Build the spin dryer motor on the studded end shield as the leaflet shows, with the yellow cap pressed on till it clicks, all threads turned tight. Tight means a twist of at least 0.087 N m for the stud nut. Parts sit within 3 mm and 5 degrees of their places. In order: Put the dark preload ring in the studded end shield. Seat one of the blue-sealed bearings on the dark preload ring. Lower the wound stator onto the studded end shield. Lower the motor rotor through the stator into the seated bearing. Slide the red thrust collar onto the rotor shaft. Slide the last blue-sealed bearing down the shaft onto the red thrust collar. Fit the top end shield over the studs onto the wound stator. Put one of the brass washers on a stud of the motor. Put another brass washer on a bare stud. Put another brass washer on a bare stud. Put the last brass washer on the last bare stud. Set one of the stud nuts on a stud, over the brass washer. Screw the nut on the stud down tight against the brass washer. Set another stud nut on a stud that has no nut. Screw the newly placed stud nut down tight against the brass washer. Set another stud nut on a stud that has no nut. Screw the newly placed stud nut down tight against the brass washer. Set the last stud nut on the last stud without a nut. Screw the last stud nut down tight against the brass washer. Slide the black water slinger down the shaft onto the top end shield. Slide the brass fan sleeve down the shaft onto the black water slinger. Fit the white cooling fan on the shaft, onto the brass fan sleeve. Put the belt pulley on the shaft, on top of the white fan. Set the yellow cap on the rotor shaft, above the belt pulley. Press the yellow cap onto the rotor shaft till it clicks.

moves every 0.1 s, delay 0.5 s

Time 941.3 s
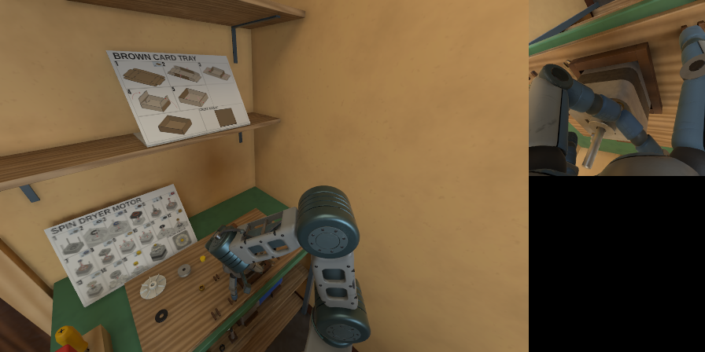C530 R482658359515592537407500538000t500492626i598500656m500511628r403500656e525558313

R502501501500537500500
R502501501500537499500
R502501501499535499500
R502501501500522500500t500511490m500479470
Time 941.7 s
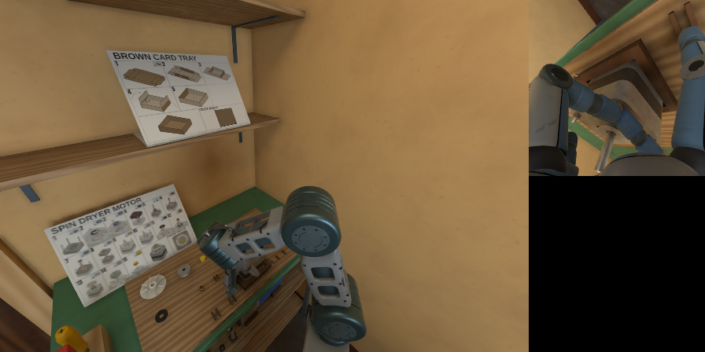C530 R482658359527591531425500566000t500492626i597500656m500510628r403500656e517560315

hold
Rt500512489m500481475
R502501501499500500500
Re503504499
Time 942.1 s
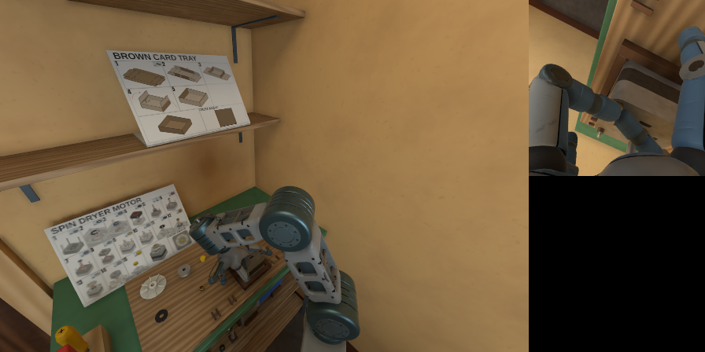C530 R482658358539591512472500596000t500492626i597500656m500510628r403500656e509563321

hold
hold
R500500500
hold
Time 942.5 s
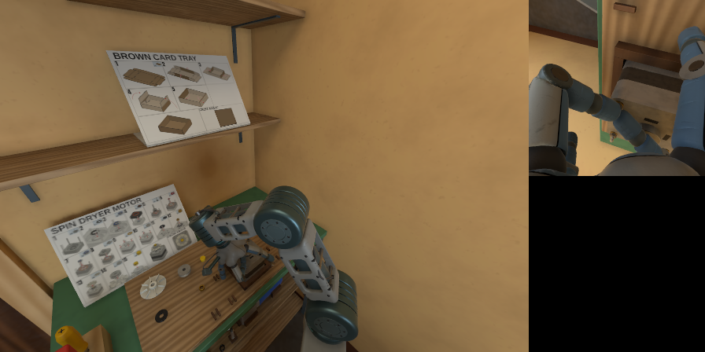C530 R482657358541591504491500600000t500492626i597500656m500508626r403500656e508565323

hold
hold
R502501500t500511490m500483479
R502502501t500505496m500492492
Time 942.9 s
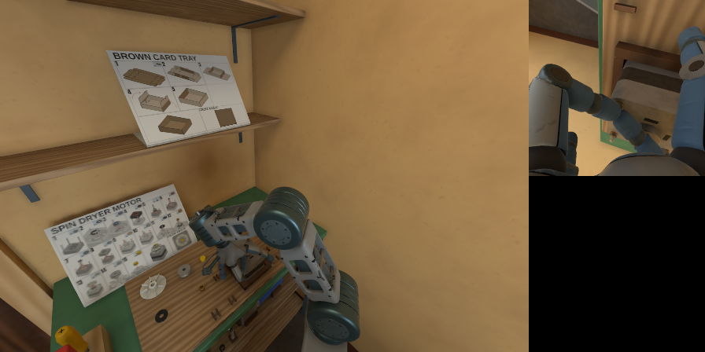C530 R482657358541591504491500600000t500492626i597500656m500508626r403500656e508565323

Rt500499500m500501500
R502502501500499500500t500497500m500503500
R502502501500489500500t500495500m500505500
R502501501500476501500t500493501i511500494m500507501r489500494
R501499501500461501500t500493502i516500490r483500490
R501498501500448500500t500497501i521500487m500503501r479500487
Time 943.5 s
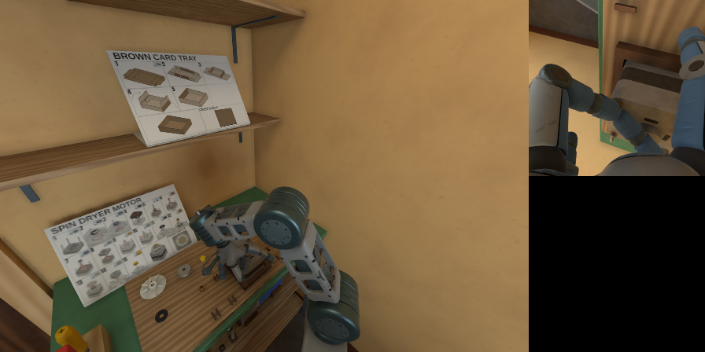C530 R482657358541591504491500600000t500492627i597500656m500508626r403500656e508565323

R500499500501442500500i516500489m500501501r484500489
R499501499501445500500t500501500i511500492r489500491
R499501499500466500500i507500494r493500494
R499500500500488500500
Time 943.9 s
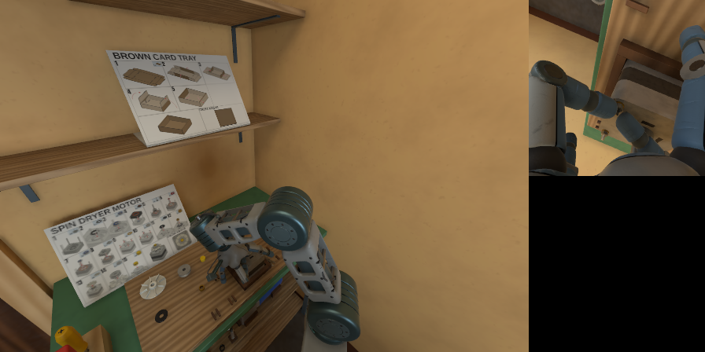C530 R483658358538592513466500594008t500486627i602500654m500513626r398500654e509564321

hold
hold
R500499499t500505500m500495500r499500499
R499499499
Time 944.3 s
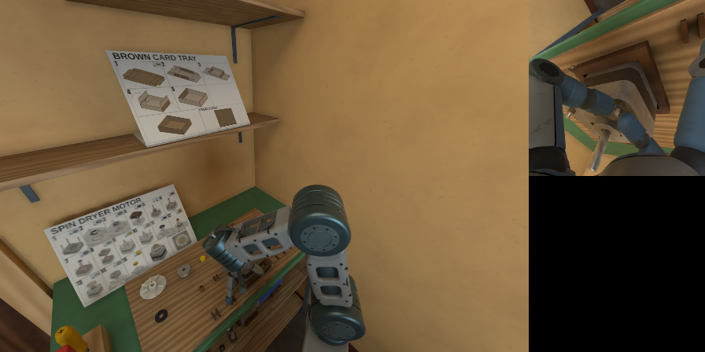C530 R482658359517591537409500541012t500484627i620500641m500515627r379500641e522558314

Rt500505500m500495500
Rt500505500m500495500
Rt500505500m500495500
Rt500502498m500497497
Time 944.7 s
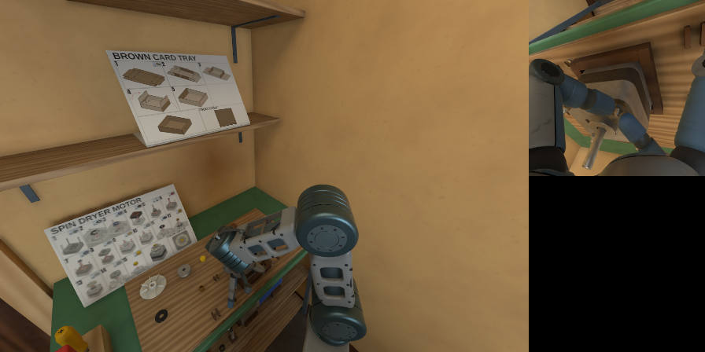C530 R482658359515591538407500537012t500484627i624500639m500515627r377500639e524558313

Ri499500501r502500501
Ri498500502m500496495r502500502
R500501500t500502499m500496497r503500503
Ri498500502r504500504
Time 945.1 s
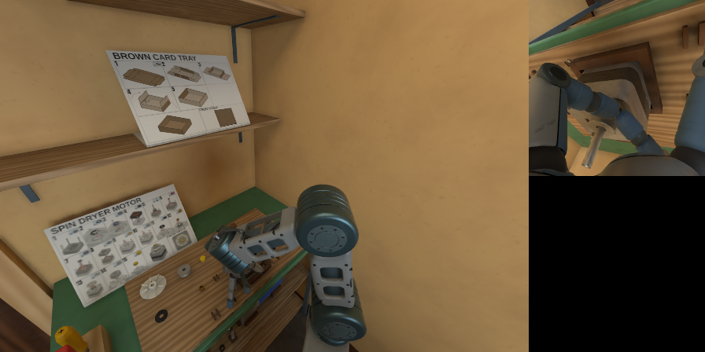C530 R481657359515591538407500538001t500490628i624500639m500511628r376500638e524558313

Ri498500502m500497499
Rr501500501
hold
hold
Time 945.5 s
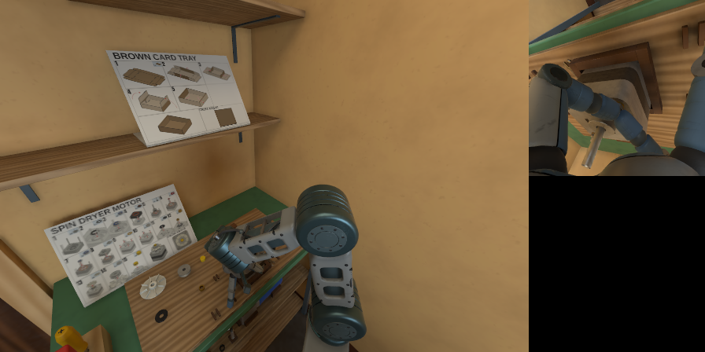C530 R482657359515591538407500538000t500491627i623500639m500509626r377500639e524558313

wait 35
R500501500500501500500
R500501500500507500500
R501501501499513500500
R501501501499518500500
R501501501500521500500t500502498
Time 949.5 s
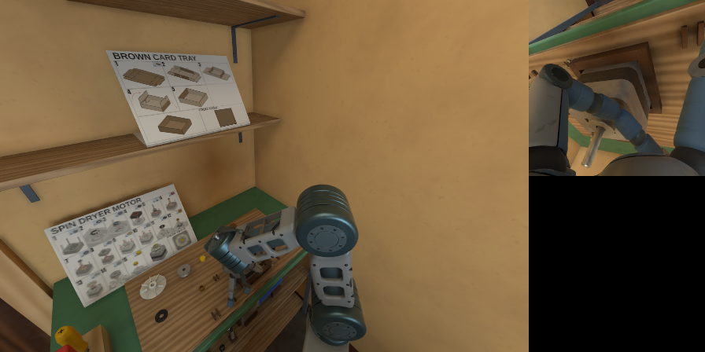C530 R481657359515591538407500538000t500491627i620500642m500509627r380500642e524558313

R501501501500522500500
R501501501500522500500
R501501501500522500500
R501501500500522499500t500503497i499500501m500496497
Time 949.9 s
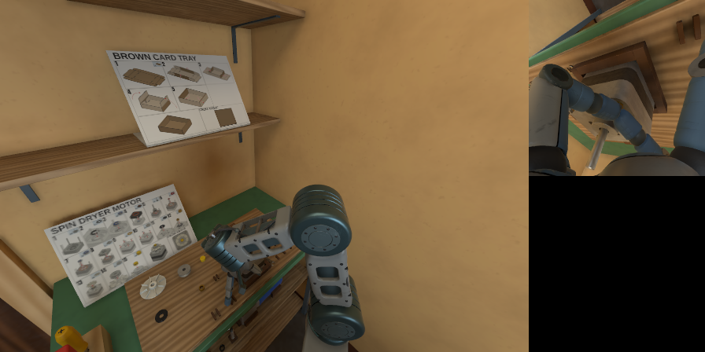C530 R481657359519591536411500546000t500492627i620500642m500508627r380500642e522558314

R501501500500523499500
R502501501500523500500t500504497m500495496r501500501e490510507
R502500501500522500500
R502500500500522500500i499500501m500494496
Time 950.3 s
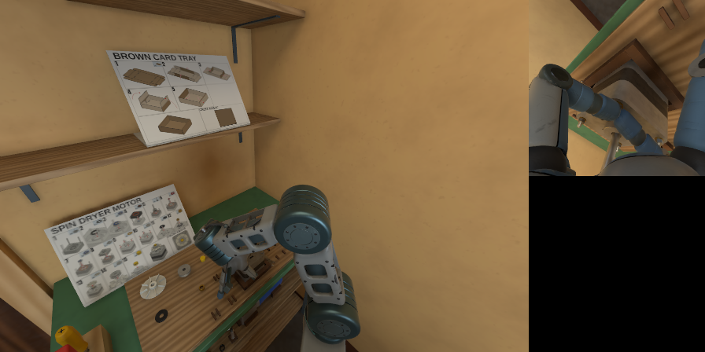C530 R482657358530592527433500575000t500492627i620500642m500508627r380500642e516560316

R502501500500522500500t500504496m500493495r501500501
R502501500500520501500
R502501500500513500500t500505496i499500501m500492494r501500501
hold
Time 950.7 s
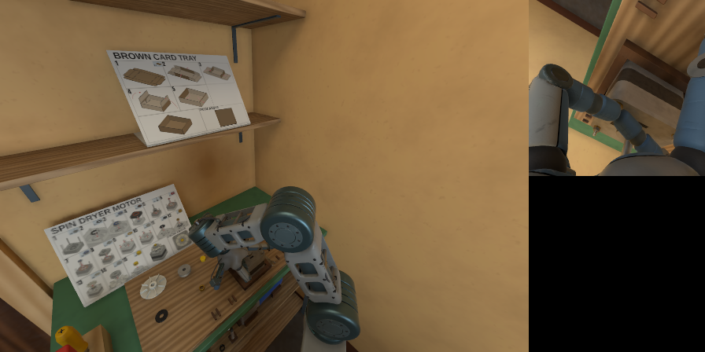C530 R482657358538591516462500592000t500492626i619500642m500509627r381500642e510563319

Rt500506495i499500501m500491493r501500501
hold
R500500500t500506494i499500501m500490491r501500501
hold
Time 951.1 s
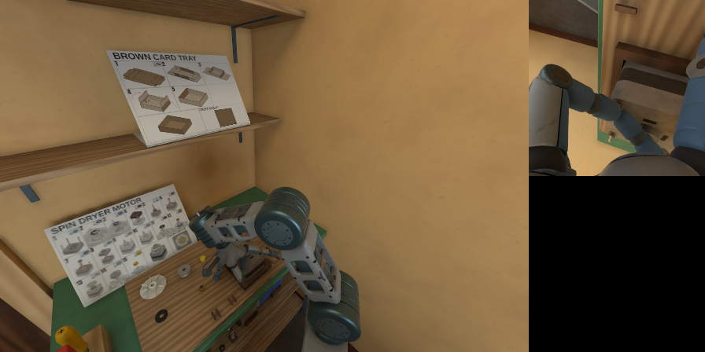C530 R482657358540591504491500600000t500492627i618500643m500509627r382500643e508565322

hold
Rt500507493i499500501m500489490r501500501
R501500500t500506494m500490491
Rt500503498m500496497
R502501500t500499500i501500500m500501500r499500500
Rt500497500m500503500
Rt500495500m500505500
Rt500493501i503500497m500507501r497500497
Ri505500495m500506501r495500495
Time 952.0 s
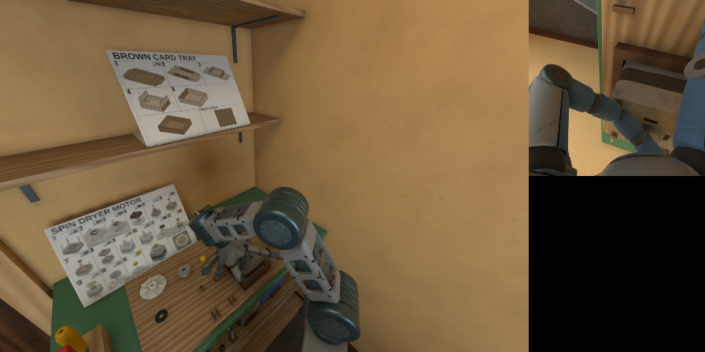C530 R482657358541591503492500600000t500492627i616500645m500509627r384500645e507565323

Ri506500495m500503500r494500495
Ri505500496m500501500r495500496
Ri503500497r497500497
R500500500500491501500
R500500500500478501500
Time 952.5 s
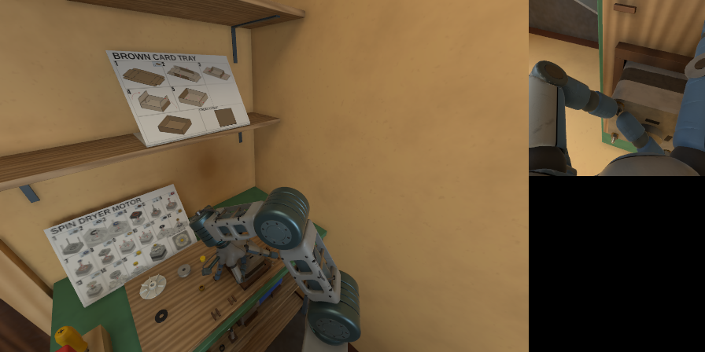C530 R482658358541591503492500600009t500486627i618500644m500514627r382500644e507565323

R501500500500462500500i501500499
R501499501500449500500
R500499501500442500500
R499500500501443500500
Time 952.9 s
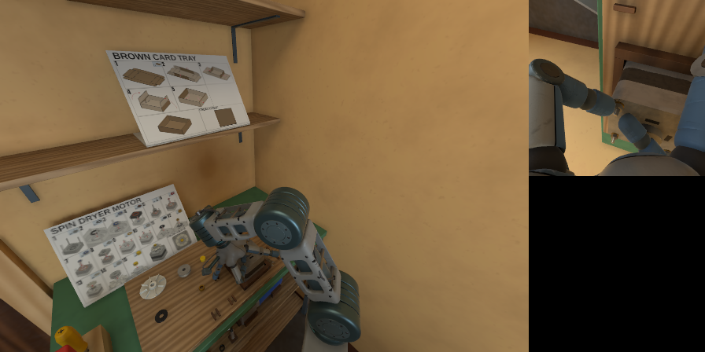C530 R482658358541591504491500600012t500484628i623500639m500516627r377500639e508565323

R498501499501461500500
R499500499500485500500
hold
hold
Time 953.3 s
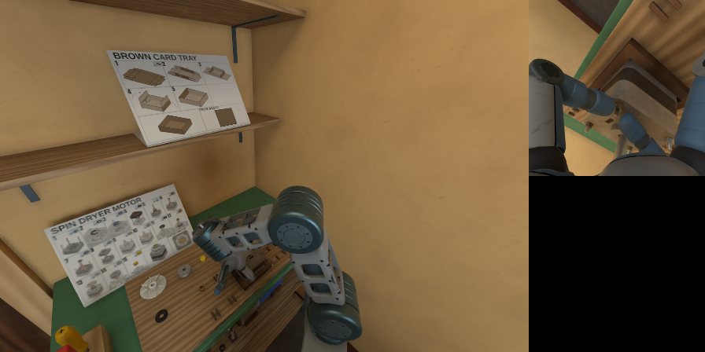C530 R482658359530592526434500575012t500484628i624500638m500516627r376500639e514561317

Rt500504500m500497500
Rt500505500m500495500
Rt500505500
Rt500505500m500495500
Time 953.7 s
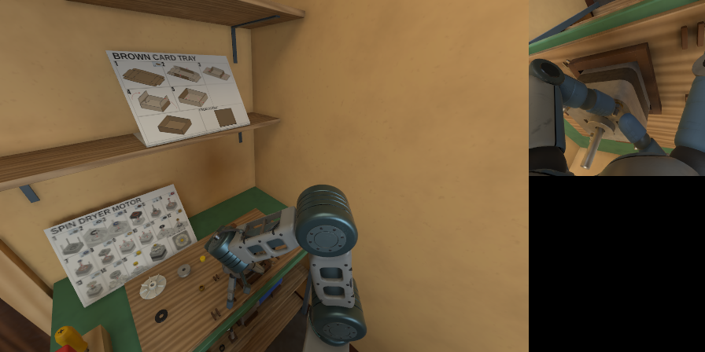C530 R481658359515592537407500537012t500484628i624500638m500516627r376500639e524558313

Rt500500499m500495500
Rt500499499m500495500
Rt500504496i499500500m500496496
Rt500510491i497500503m500489487r503500502
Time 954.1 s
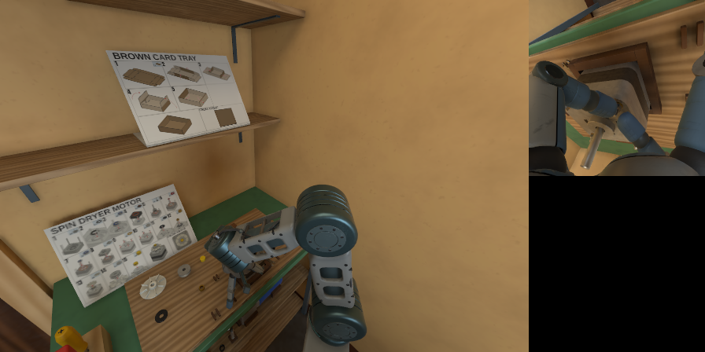C530 R481658359515592537407500538006t500488628i624500638m500513627r376500639e524558313

Rt500515485i493500506m500483478r506500505
Rt500516484m500481476r507500506
Rt500513487i493500505m500482479r507500505
Ri493500505r507500505
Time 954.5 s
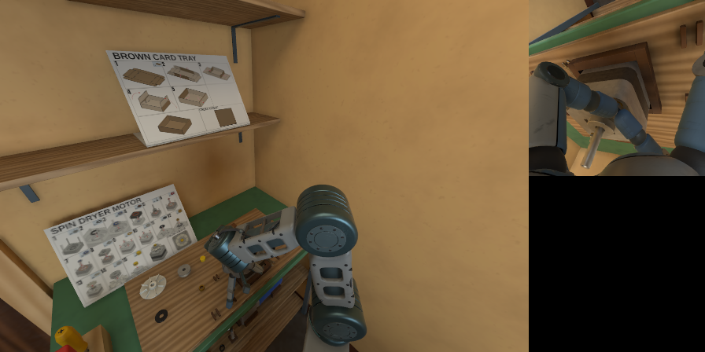C530 R481658359515592537407500538002t500488628i624500638m500509628r376500639e524558313

Ri493500505r507500505
Ri493500505r507500505
Ri493500505r507500505
Ri493500504r507500504
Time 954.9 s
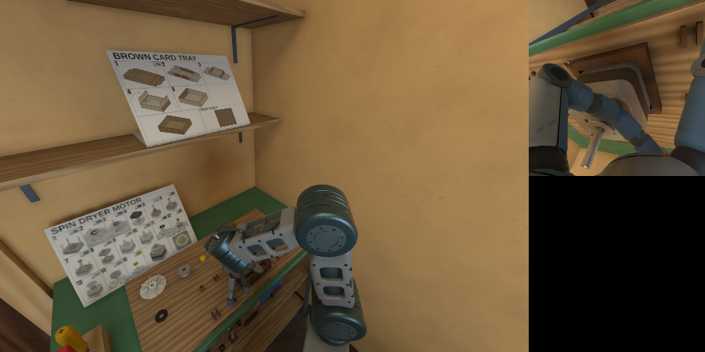C530 R481658359515592537408500538000t500491626i619500643m500508625r381500642e524558313

Ri493500504r507500504
R501501501500504500500i494500504r506500504
R501501501500509500500i493500503r507500503
R501501501500516500500
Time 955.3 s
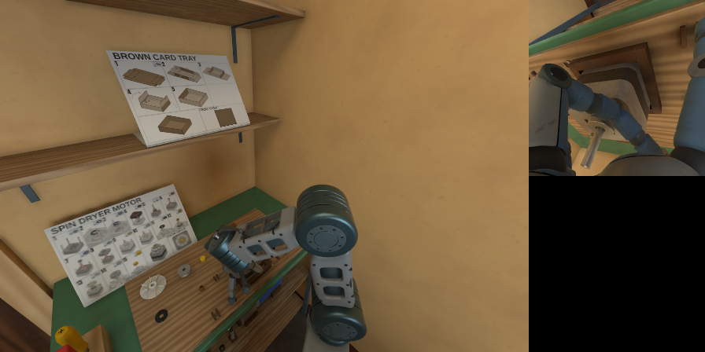C530 R481658359515592537408500538000t500491626i611500648m500508626r389500648e524558313

R501501501500520500500i499500500r501500500
R501501501500522500500i498500501r502500501
R501501501500521500500
R501501501500513500500
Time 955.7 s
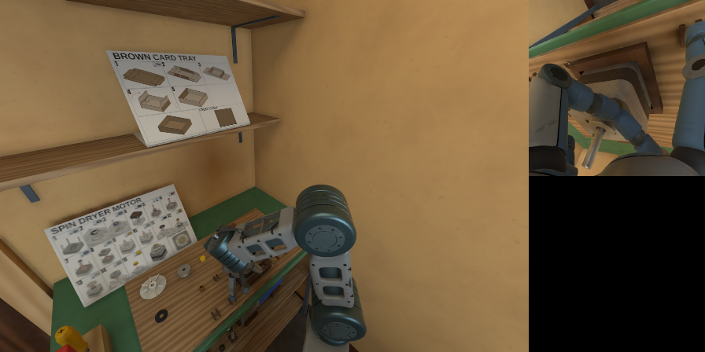C530 R481658359517592537409500542000t500491626i603500654m500508626r398500654e524558313

R501501501500505500500
hold
hold
R500500500500500500500
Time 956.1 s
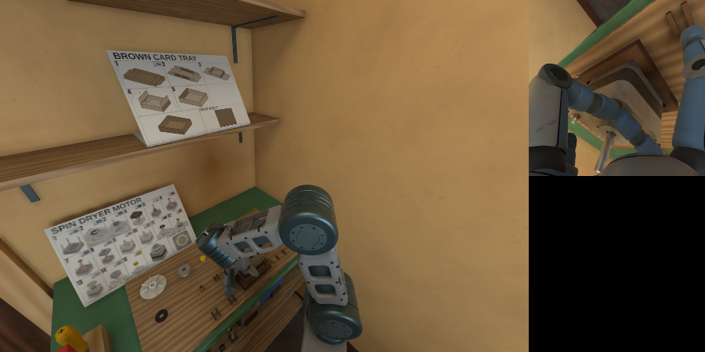C530 R482657359525592531422500563000t500491626i599500655m500508626r401500655e518559315

hold
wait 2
R501500501t500508492m500488488
R501501501t500502499m500498498
Rt500498500m500502500
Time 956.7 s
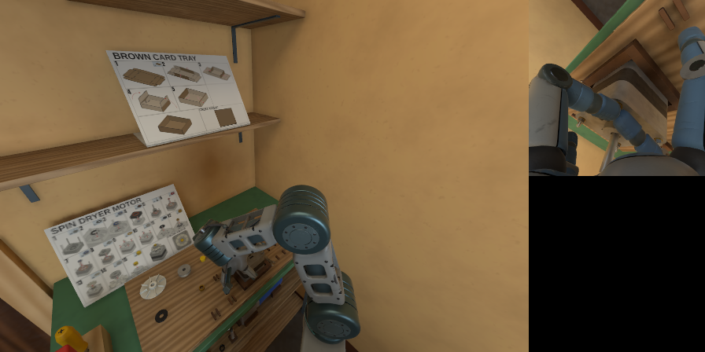C530 R481657358529591528430500571000t500491627i597500656m500508626r403500656e515560316

Rt500496500m500504500
Rt500494500i505500498m500506500r495500498
Rt500494501i515500492m500507502r485500492
Ri515500491m500504502r485500491
Rt500499501i514500491r486500491
R500500500500497500500i511500492r488500491
R500500500500478500500i511500491r488500491
R501500500500460500500i509500493
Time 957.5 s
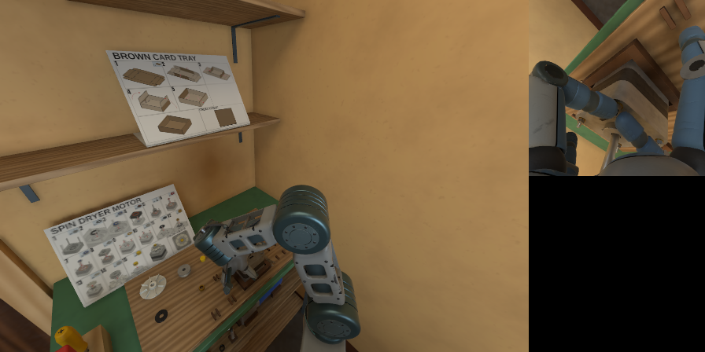C530 R482658359529591528430500571006t500487626i600500655m500512626r401500655e515560316

R501499499501470501500r494500495
R500499499501489501500i503500497
hold
hold
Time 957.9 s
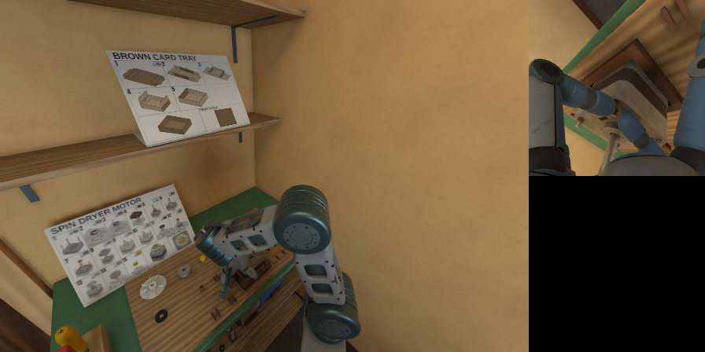C530 R482658359527591530426500567011t500485628i616500645m500515627r384500645e516560316

Rt500505500m500495500
hold
Rt500505500m500495500
Rt500505500m500495500
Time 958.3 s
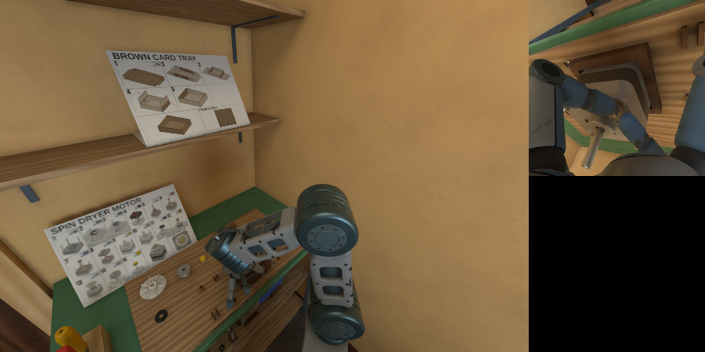C530 R481658359515591538407499537011t500485628i623500639m500515627r377500639e524558313

Rt500500499m500495500
R500501501t500503496m500495495
Rt500509490i497500503m500487486r503500503
Rt500514485i494500506m500482477r506500505
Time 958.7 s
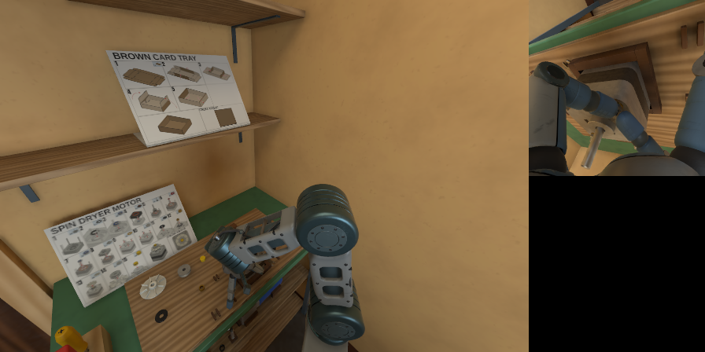C530 R481658359515591538407499538003t500489628i624500638m500511628r376500638e524557313

Rt500515483i493500506m500480475r507500506
Rt500513488i492500506m500482480r507500506
Rt500513487i493500506m500482479r507500505
Ri493500505r507500505
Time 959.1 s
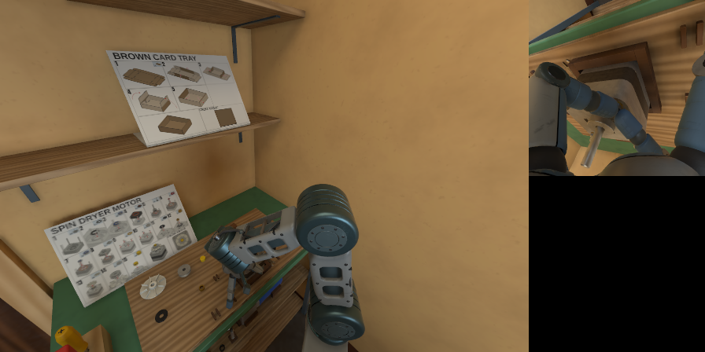C530 R481658359515591538407499538002t500489628i624500638m500510628r376500638e524557313

Ri493500505r507500505
Ri494500504r507500505
Ri494500504r507500505
hold
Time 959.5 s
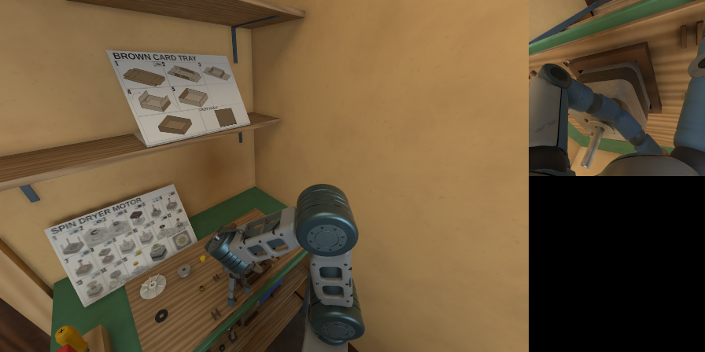C530 R481658359515591538407499538000t500491626i616500645m500508626r383500645e524557313

R501501501499501500500i497500502r501500500
R501501501499506500500r497500498
R501501501500513500500
R501501501500518499500r502500501
